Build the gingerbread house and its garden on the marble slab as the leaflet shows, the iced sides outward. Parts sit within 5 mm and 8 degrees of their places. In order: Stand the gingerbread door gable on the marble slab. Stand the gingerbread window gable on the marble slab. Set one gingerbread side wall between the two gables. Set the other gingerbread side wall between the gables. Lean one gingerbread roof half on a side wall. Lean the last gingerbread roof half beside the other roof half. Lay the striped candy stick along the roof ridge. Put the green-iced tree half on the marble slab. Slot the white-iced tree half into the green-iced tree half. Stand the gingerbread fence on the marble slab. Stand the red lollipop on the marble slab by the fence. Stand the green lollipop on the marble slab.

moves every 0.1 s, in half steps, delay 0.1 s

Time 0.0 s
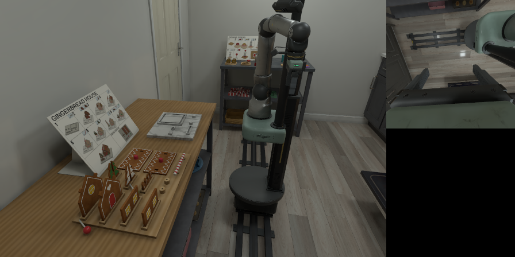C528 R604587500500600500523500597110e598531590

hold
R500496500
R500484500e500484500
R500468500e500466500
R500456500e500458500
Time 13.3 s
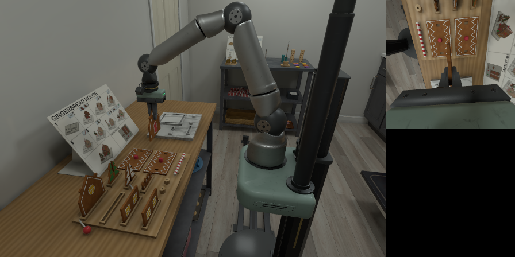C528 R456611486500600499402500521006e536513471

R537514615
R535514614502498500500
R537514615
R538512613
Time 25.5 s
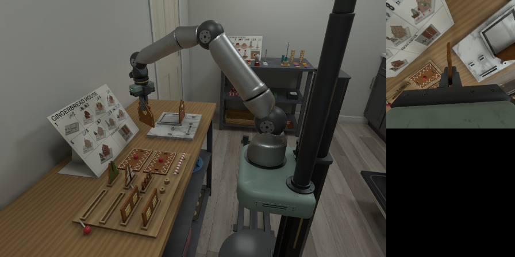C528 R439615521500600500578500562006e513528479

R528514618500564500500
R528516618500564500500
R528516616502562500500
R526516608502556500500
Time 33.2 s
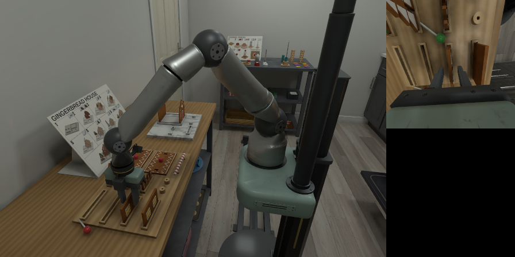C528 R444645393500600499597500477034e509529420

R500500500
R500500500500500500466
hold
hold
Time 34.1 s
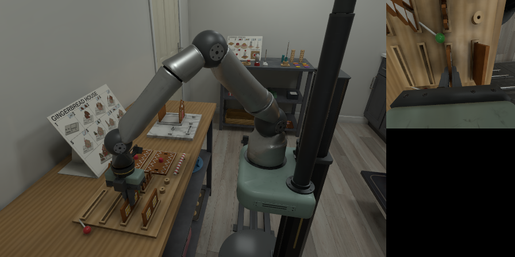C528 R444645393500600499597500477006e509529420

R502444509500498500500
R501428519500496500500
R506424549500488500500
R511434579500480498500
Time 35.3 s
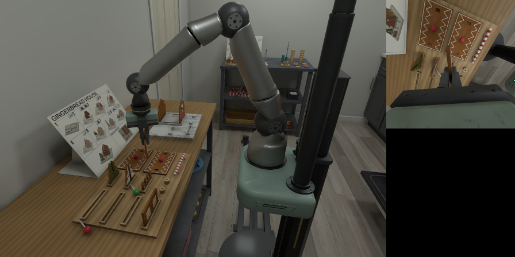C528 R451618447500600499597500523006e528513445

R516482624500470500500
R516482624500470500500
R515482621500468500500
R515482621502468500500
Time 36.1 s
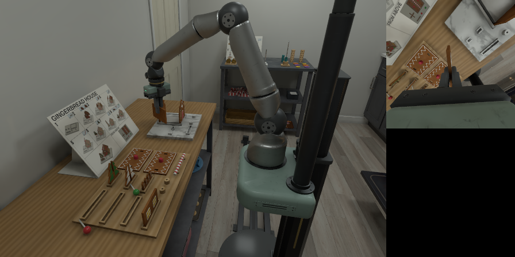C528 R459610505500600499574500567006e531514465

R515482621502470500500
R515482621500470500500
R514484623500470500500
R516482624502468500500
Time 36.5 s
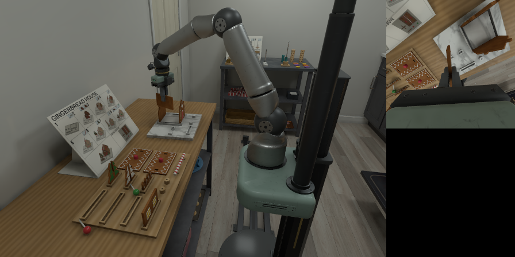C528 R462607529500600499559501581006e528517474

R517482622502468500500
R515484621500470500500
R514486623500470500500
R515494619502470500500
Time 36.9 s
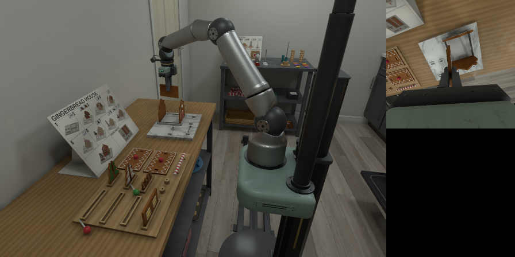C528 R465603556500600499538501592006e525525489

R513518602502476500500
R511544581502480500500
R505570553502486500500
R503584528
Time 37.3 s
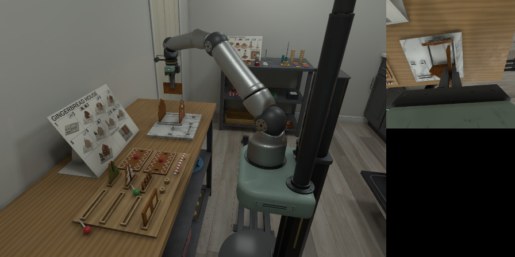C528 R468611578500600500520500598006e522541506

R501570511500498500500
R500544502
R499520498
hold
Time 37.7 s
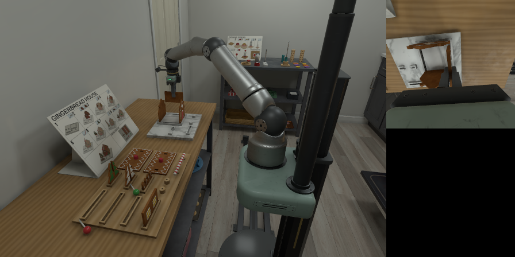C528 R468622579500600500519500598006e521544508

hold
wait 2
R502506500
R502514500
R500520500
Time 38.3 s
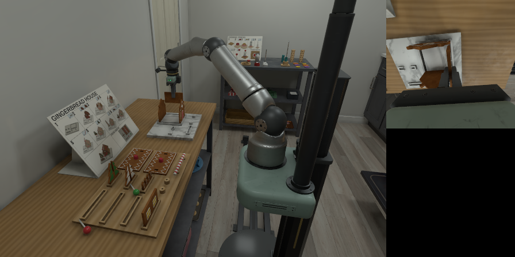C528 R468623579500600500519500598006e521544509

R500526500
R500540500
R500552500
R500556500
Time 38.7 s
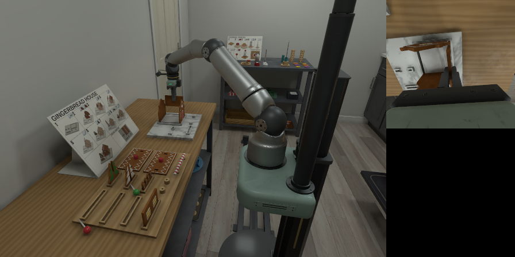C528 R468631579500600500519500598006e520547510

R500554500
R500538500
R500522500
R500518500
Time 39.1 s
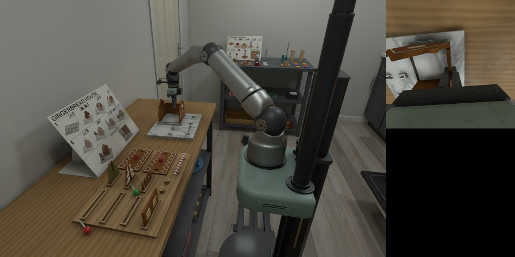C528 R468640579500600500519500598006e519550511

R500520500
hold
R500502500
hold
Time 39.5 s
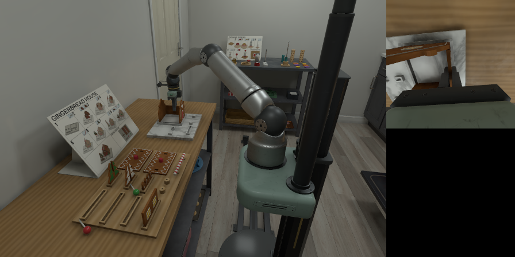C528 R468643579500600500519500598006e518551512

hold
hold
R500500500500500500517
hold
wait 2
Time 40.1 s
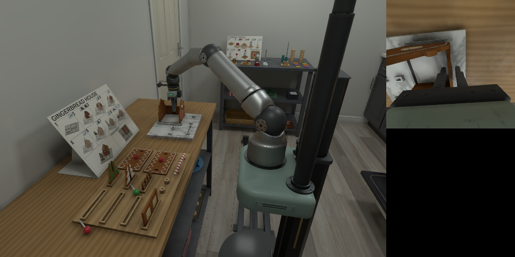C528 R468644579500600500519500598023e518551512

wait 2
R500486500
R498468500500500500511
R499444498
R500432492500498500500
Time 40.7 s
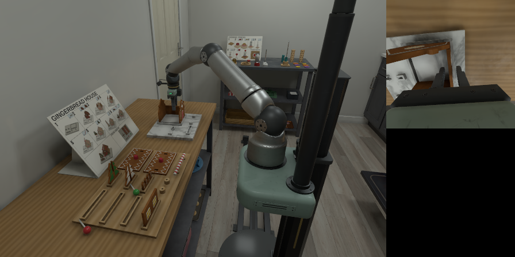C528 R468639579500600500519500598034e519548511

R500436469500492500500
R497452437500484500500
R496472408500478500500
R497486388500474500500
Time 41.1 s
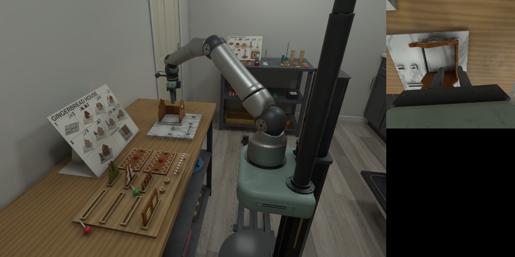C528 R468626569500600500511500599034e523536501

R495496379500472500500
R494500377500472500500
R496502377498472500500
R496502377498472500500
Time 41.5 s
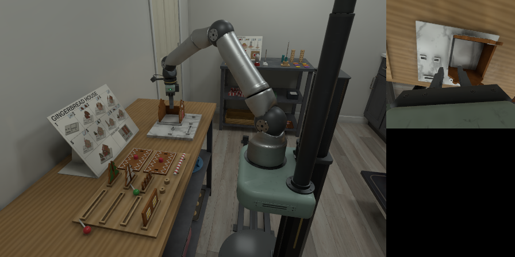C528 R467625543500600500489500599034e527523487

R495502379500472500500
R494502377500472500500
R496500377498472500500
R496500377498472500500
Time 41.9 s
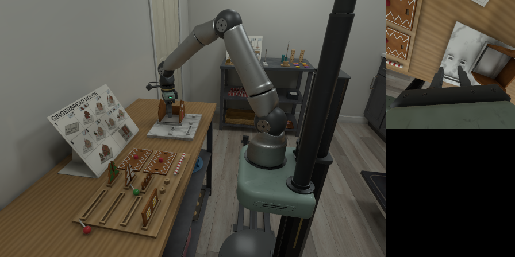C528 R466626519499600501471499596034e530517478

R495502379500472500500
R495502379500472498500
R495502379499472498500
R496502377498472500500
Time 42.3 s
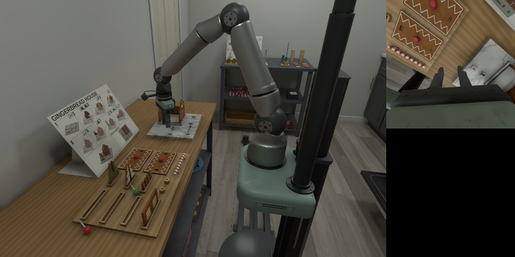C528 R465626488500600501448499586034e534512465

R496502377500472500500
R493502379500472500500
R493502379498470500500
R495502379498472500500
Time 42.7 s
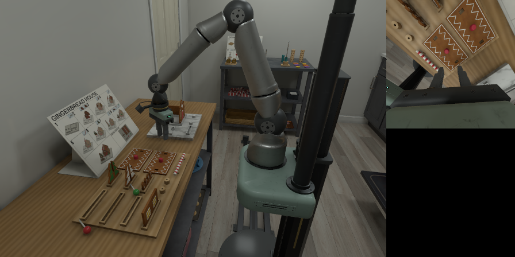C528 R464627461500600500431500572034e534511457

R496502377500472500500
R496502377500472500500e483504479
R496502377498472500500
R495502379498472500500
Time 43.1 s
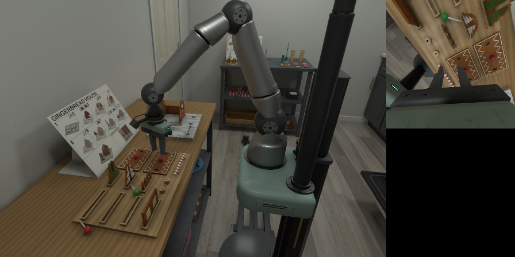C528 R463627434500600500417500555034e530512452

R494502377500472502500
R493502379500472502500
R495504381498472500500
R495510387498474500500
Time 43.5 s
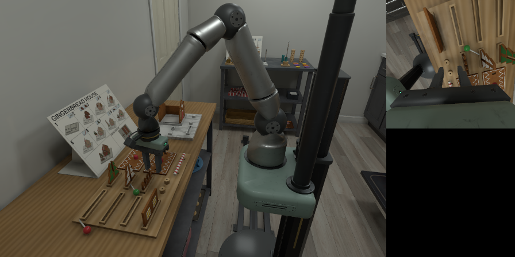C528 R462627410499600500408499538034e525514446

R498518411500480500500
R499526440500486500500
R497530470
R498528491
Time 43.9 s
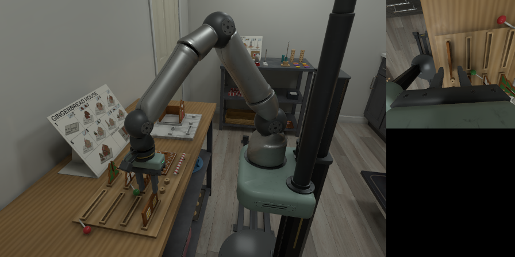C528 R461632389500600500403500522034e515520438

R500516500
hold
hold
R500500500500498500500
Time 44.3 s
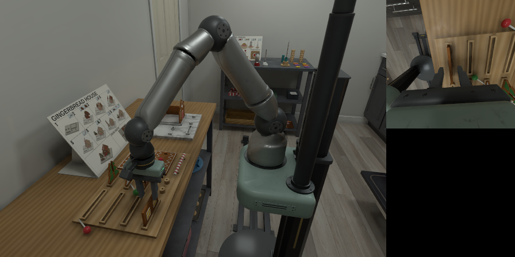C528 R461635389500600500403500523034e514521437

hold
hold
hold
R501510502500500502500
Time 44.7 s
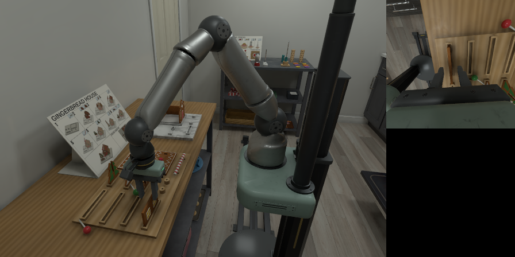C528 R461635389500600500402500522034e514521437

R501522502
R500534500
R500542498
R500538500
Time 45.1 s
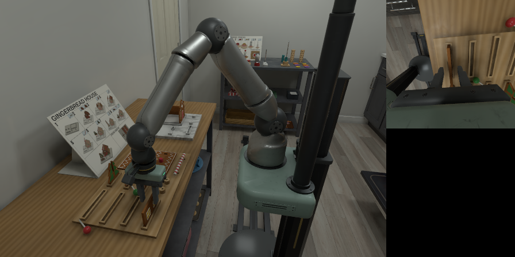C528 R461642389499600500402499522034e511524436

R500524502
R500512500
hold
hold
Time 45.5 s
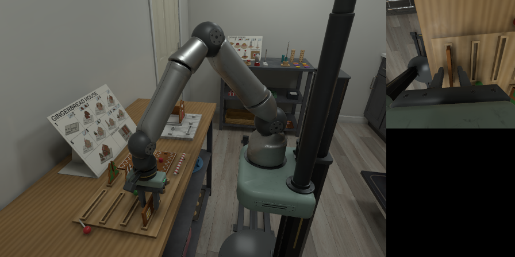C528 R461646389499600500402499522034e509525435

R500500500500500500466
hold
hold
hold
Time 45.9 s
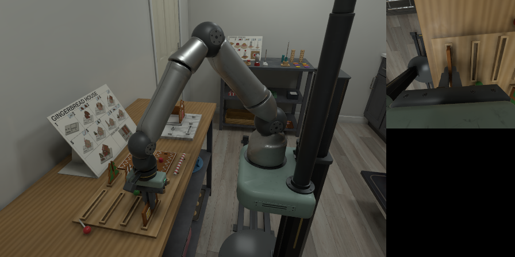C528 R461646389499600500402499522006e509525435

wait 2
R500486500
R501470504500502500500
R501462521500506502500
R500460541500512500500
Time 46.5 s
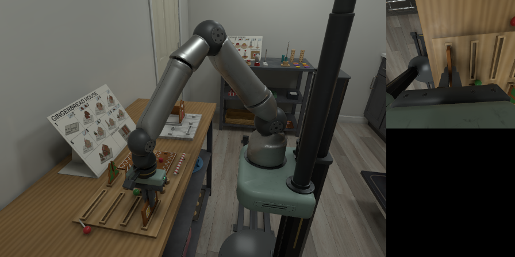C528 R462641390499600499403499523006e513522437

R499452568500520498500
R499444593500524500500
R501448610500528500500
R502456616500532498500
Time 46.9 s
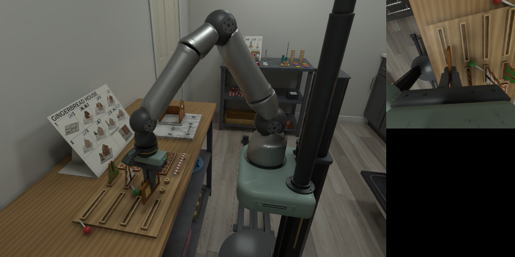C528 R461630407498600499407499538006e524515446

R501470620500534498500
R502480622502534500500
R500484624502534500500
R500486624500534500500
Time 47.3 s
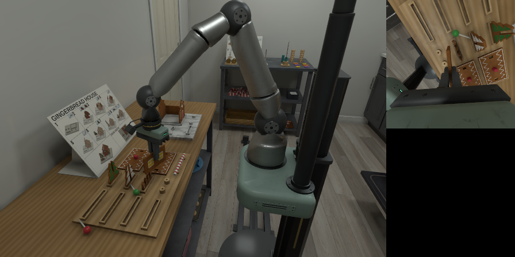C528 R462624433499600500420499561006e533511452

R502488624500534500500
R502488624500534500500
R500488624500534500500
R499488626500534498500
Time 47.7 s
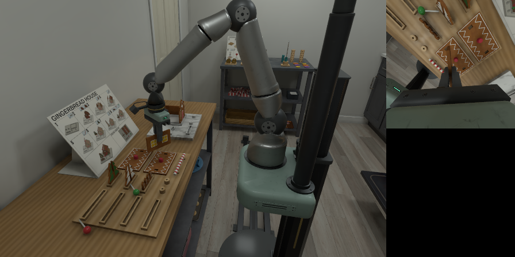C528 R462622458499600500437499577006e536510457

R501488626500534498500
R502488624502534500500
R502486624502534500500
R500486624500534500500
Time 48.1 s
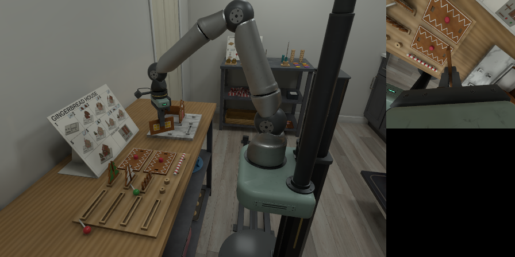C528 R462618489499600500462500593006e535512466

R500488624500534500500
R500490624502534500500
R502492624502534500500
R502498624500534500500
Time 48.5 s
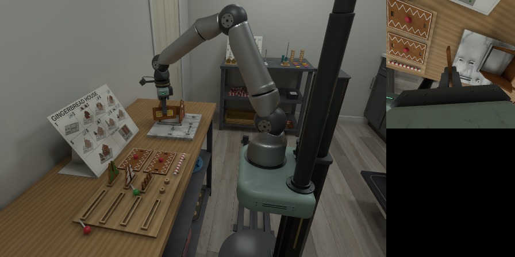C528 R462616517499600500488500599006e531517476

R500506622500532500500
R500512615502530500500
R500516597502526500500
R500518572500520500500
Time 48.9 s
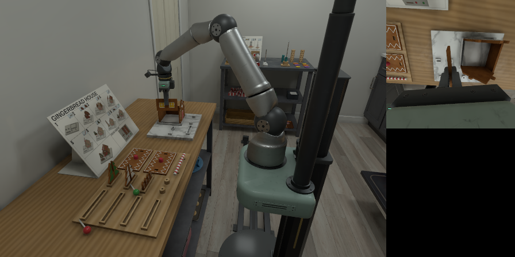C528 R462617543500600500512500599006e524525488

R500522541502512500500
R500522515
R501514502
hold
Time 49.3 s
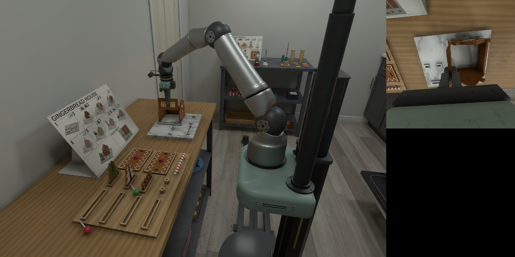C528 R462621551500600501519499598006e523528491

hold
hold
hold
R500506500498500501500
R498514500
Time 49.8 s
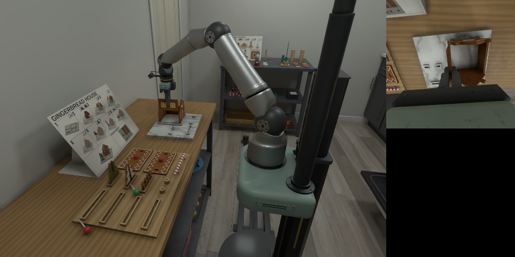C528 R462623551499600501519500598006e522529492

R500520500498500500500
R500524498
R500538500
R500552500
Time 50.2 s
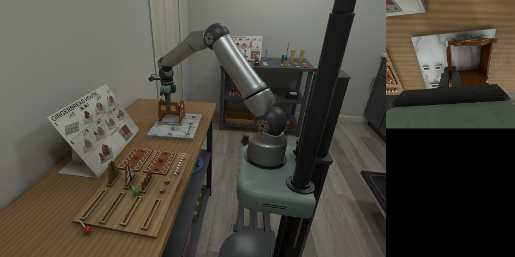C528 R462629551499600500519500598006e521531494

R500558500
R500554500
R500540500
R500526500
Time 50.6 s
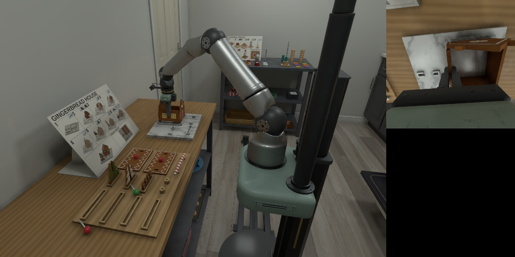C528 R462640551499600500519501598006e518535496

R500520500
R500518500
R500510500
hold
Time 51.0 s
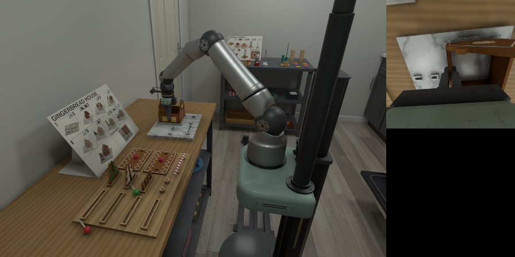C528 R462644551499600500519500598006e517536497

hold
hold
hold
R500502500500500500517
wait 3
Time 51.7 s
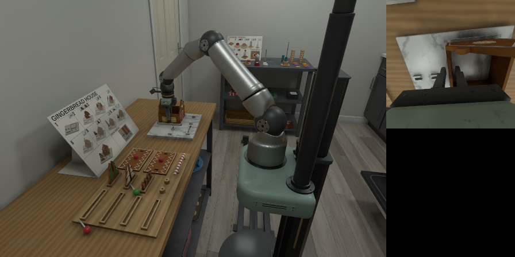C528 R462644551499600500519500598023e517537497

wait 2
R500486500
R500470500
R499454496500498502500
R496448491500494502521
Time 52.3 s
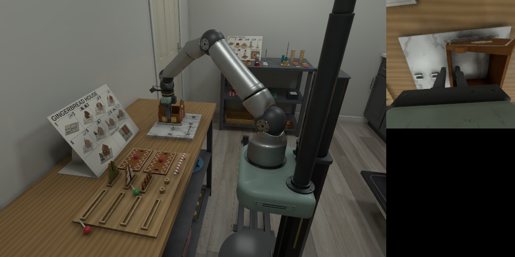C528 R462641551499600500519500598023e518535496

R490450475500484506500
R480458458501474511500
R471466437502462517500
R463476418499450520500
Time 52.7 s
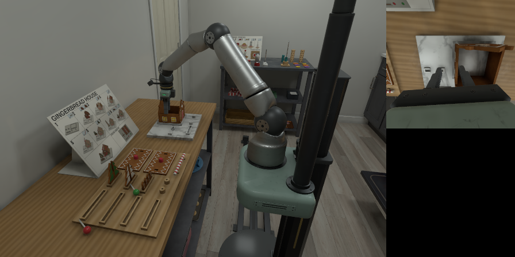C528 R459629543493600500504501600044e525527490

R461490410496444524500
R459504407494444525500
R460512403490444522500
R459514401488442522500
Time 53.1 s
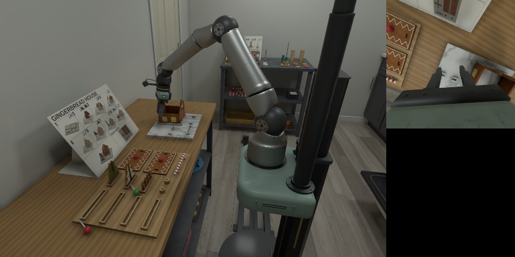C528 R450628523477597490462500592044e530523490

R461514401486442521500
R463512400483442520500
R466514399481442518500
R465516402480442515500
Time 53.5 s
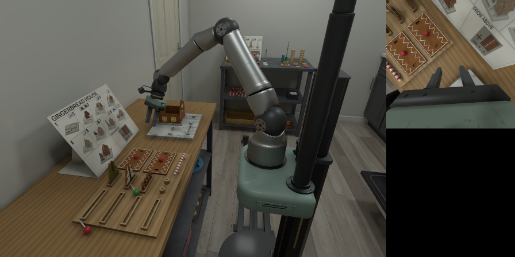C528 R442631501472590468425500566044e529528497

R468520407478446513500e471558548
R473522417479452509500
R482522434484462506500
R486520451488472505500
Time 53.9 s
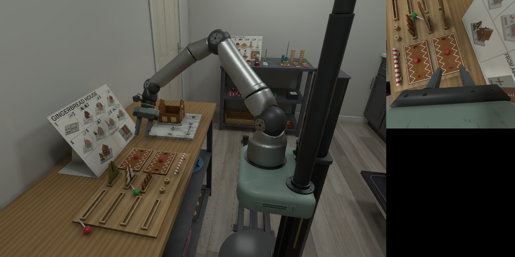C528 R436635481482582445405500532044e522540505

R492518467493484502500
R495518480
R499512489
hold
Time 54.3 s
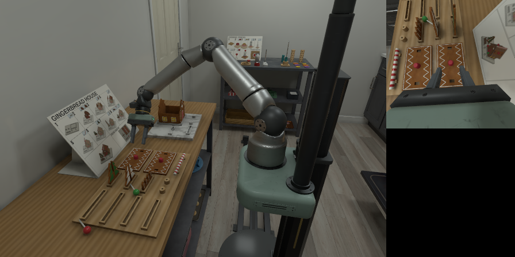C528 R434639475486579440403500522044e518544506

hold
hold
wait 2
R498510493498500500500
R494524482
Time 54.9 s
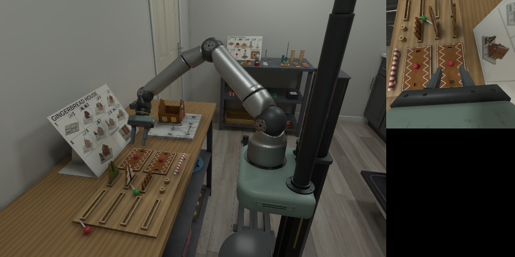C528 R434640474486579440403500523044e518545506

R491540469
R491548463
R493540471
R497526481
